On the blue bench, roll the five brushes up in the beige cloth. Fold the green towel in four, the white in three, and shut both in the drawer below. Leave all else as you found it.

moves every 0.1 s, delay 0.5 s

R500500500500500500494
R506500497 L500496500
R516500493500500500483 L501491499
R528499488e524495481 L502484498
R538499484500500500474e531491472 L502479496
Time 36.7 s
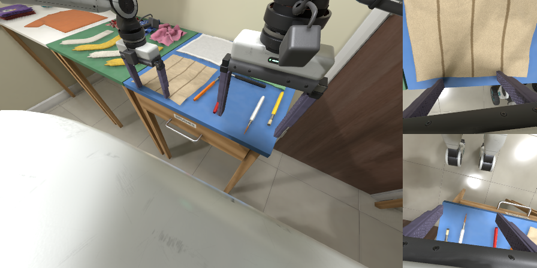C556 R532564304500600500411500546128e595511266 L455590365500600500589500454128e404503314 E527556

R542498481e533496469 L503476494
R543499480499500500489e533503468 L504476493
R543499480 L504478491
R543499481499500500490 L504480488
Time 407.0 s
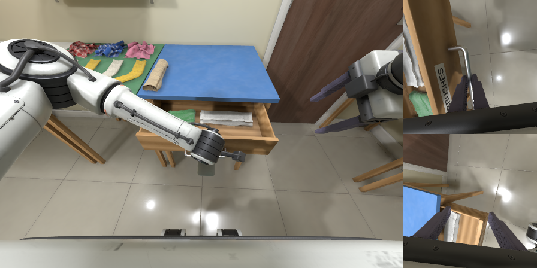C552 R591571327502591542496542410091e640530246 L509621322502591542496542409012e441528305 E500552

L501498530
L501498530e503500500
L501498530e503500500
L501498530e503501500
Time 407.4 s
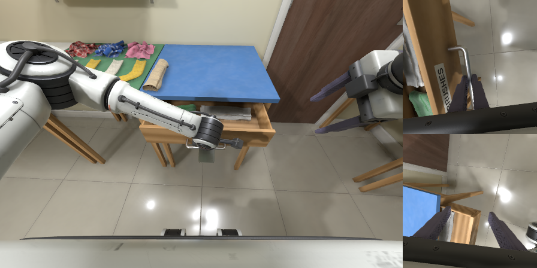C552 R591570327502591542496543410091e640530246 L509621332502591542496542409012e440528305 E500552

L501498530e503501500
L501498530
L501498530
L501498530
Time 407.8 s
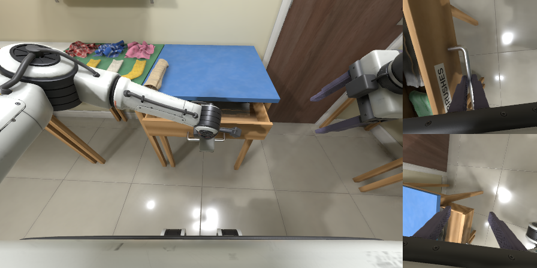C552 R591570327502591542496542410091e640530247 L510620342502591542496542409012e441528305 E500552

L501498530
L501498529
L501498527
L501498525
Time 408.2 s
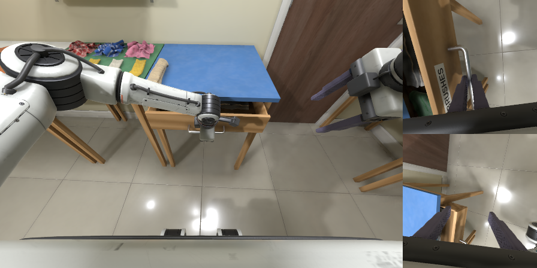C552 R591570327502591542496543410091e640530247 L510620352502591542496542409012e443530305 E500552

L501498521
L501498517
L500498512
hold
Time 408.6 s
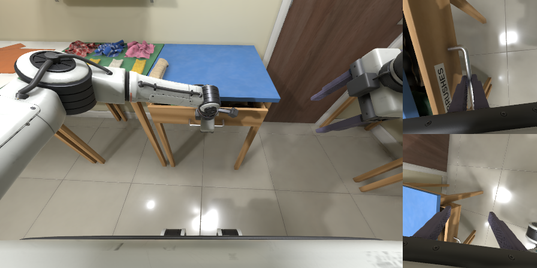C552 R591570327502591542496542410091e640530247 L511620362502591542496542409012e446532305 E500552

hold
L500498507
L500498508
L500498510
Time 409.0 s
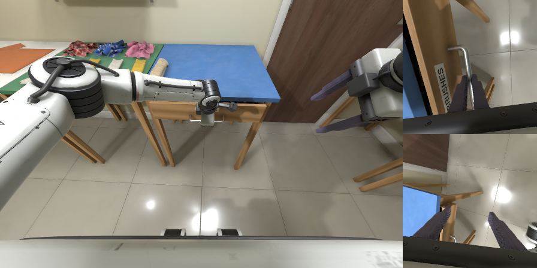C552 R591570327502591542496542410091e640530247 L511620367502591542496542409012e448534305 E500552

L500498511
L500498511
L500498510
L500498510
L500498511
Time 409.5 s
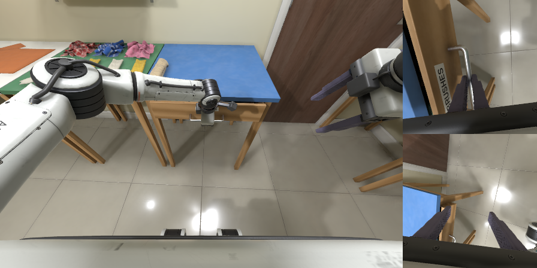C552 R591570327502591542496542410091e640530247 L511620368502591542496542409012e448534305 E500552

L500498511
L500498511
L500498511
L500498511
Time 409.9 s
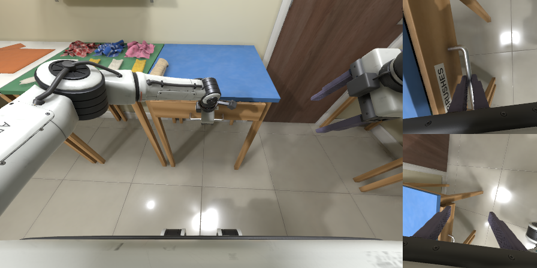C552 R591570327502591542496542410091e640530247 L511620370502591542496542409012e449535305 E500552

L500498511
L500498510
L500498510
L500498511
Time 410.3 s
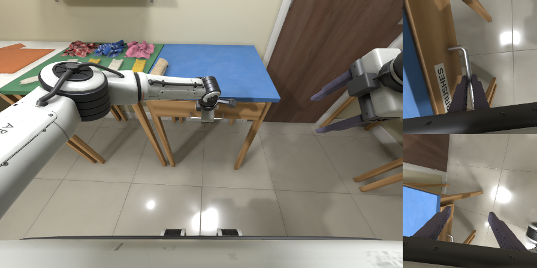C552 R591570327502591542496542410091e640530247 L511620372502591542496542409012e450536305 E500552

L500498512
L500501501500500500500
L500499501502500500500
hold
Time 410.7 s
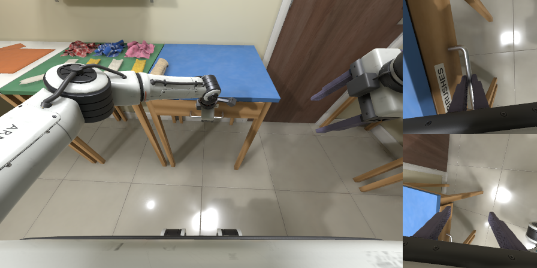C552 R591570327502591542496542410091e640530247 L511620374502591542496542409012e451536305 E500552

hold
hold
hold
L500499501501500499519
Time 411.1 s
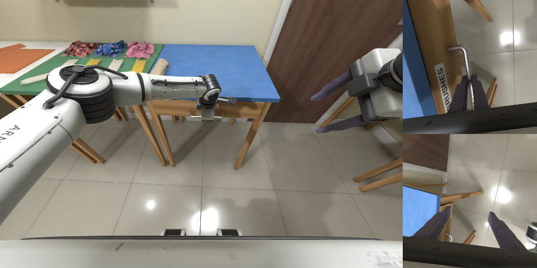C552 R591570327502591542496542410091e640530246 L511620373502591542496542409012e451536305 E500552

L500498501502500499500
hold
hold
hold
hold
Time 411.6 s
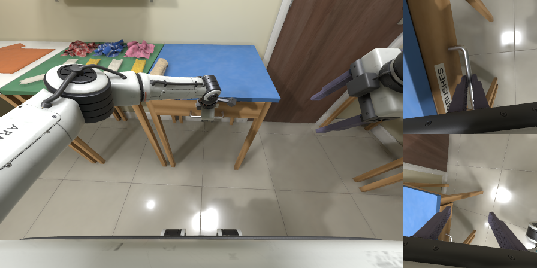C552 R591570327502591542496542410091e640530246 L511620374502590543496543410012e451536305 E500552

L500493496
L500485492
L499477489500501501503
L498473485499501501509
L495472483e486477499
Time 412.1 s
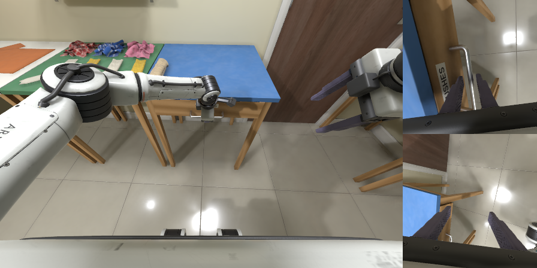C552 R591570327502591542496542410091e640530246 L511620374502590544497544410031e450536305 E500552

L492473482500500500516
L487474483
L484476483499500500506
L481478483
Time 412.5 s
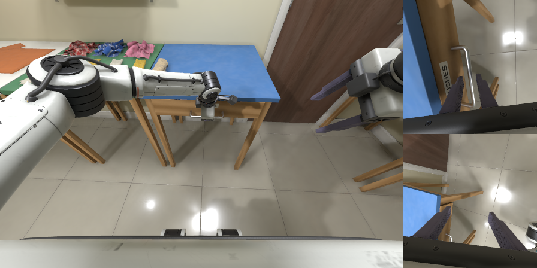C552 R591570327502591542496542410091e640530246 L511612370502590544496544410031e446530305 E500552

L479479484500500500507
L477480485
L476482485499500501504
L476483485e476485490
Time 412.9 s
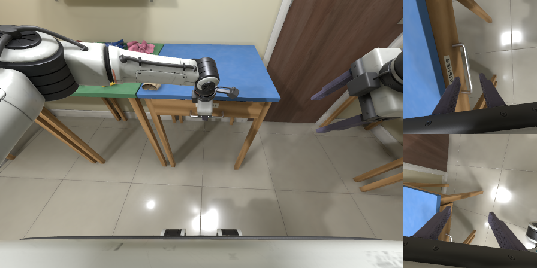C552 R591569327502591542496542410091e640530246 L507600362502590544496544411053e437520304 E500552

L475483485499499500504e475485488
L473484485
L473485486499500500504
L473485487
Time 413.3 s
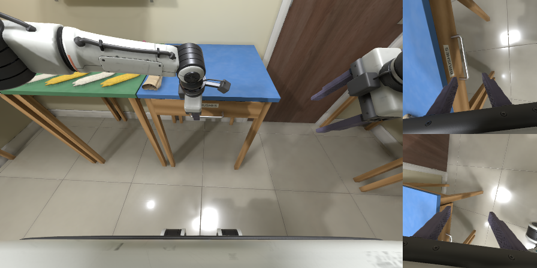C552 R591569327501591542496542410091e640530246 L497591355502590544496545411064e425515301 E500552

L472485487499500501504
L471486488
L471487489500500500503
L470489489
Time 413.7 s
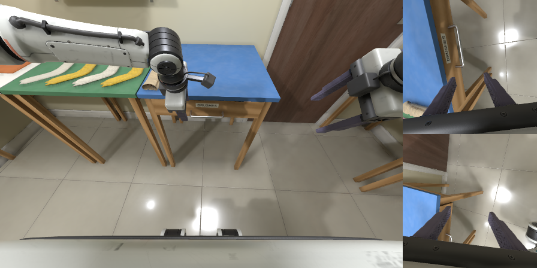C552 R591570327502591542496542410091e640530246 L486584349502590544496544410072e413509295 E500552

L470490489499500500504e475496478
L470491490e477498478
L469491490499500501503
L468492491
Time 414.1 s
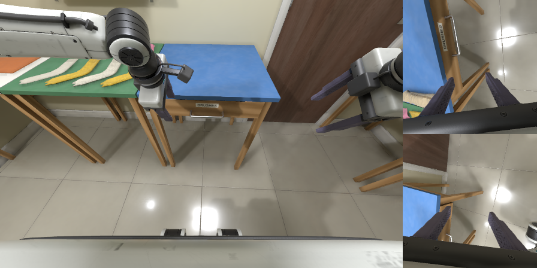C552 R591569327501591542496542410091e640530246 L474577343502590543496543410079e401508287 E500552

L468493492500499500503
L470495493
L473496494
L479497495499500501500
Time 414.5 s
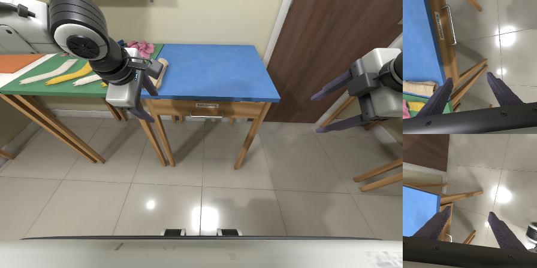C552 R591570327501591542496542410091e640530246 L460573339503590543495543410086e389508277 E500552

L485499497
L493500499
L498500499
hold
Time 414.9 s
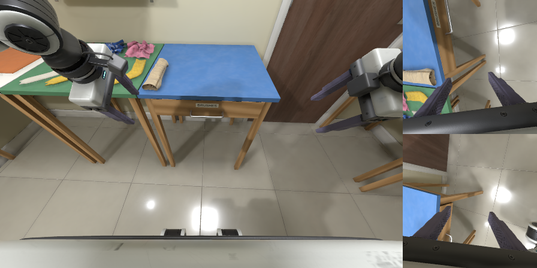C552 R591570327501591542496542410091e640530246 L447570335502590543496543410089e380512267 E500552

hold
hold
hold
hold
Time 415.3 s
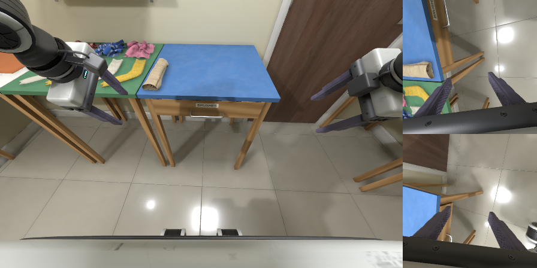C552 R591570327502591542496542410091e640530246 L442570334502591542496542409089e378514264 E500552

hold
hold
hold
hold
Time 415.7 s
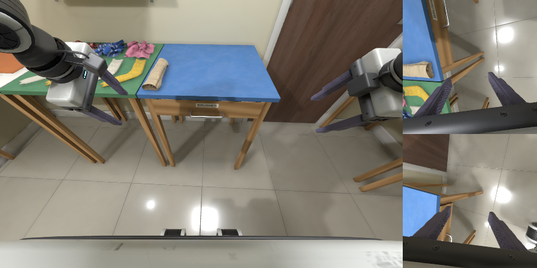C552 R591570327502591542496542410091e640530246 L442570334502591542496542409089e378514264 E500552

hold
hold
hold
hold
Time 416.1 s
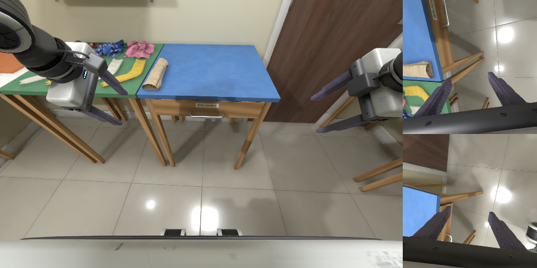C552 R591570327502591542496542410091e640530246 L442570334502591542496542409089e378513264 E500552

done
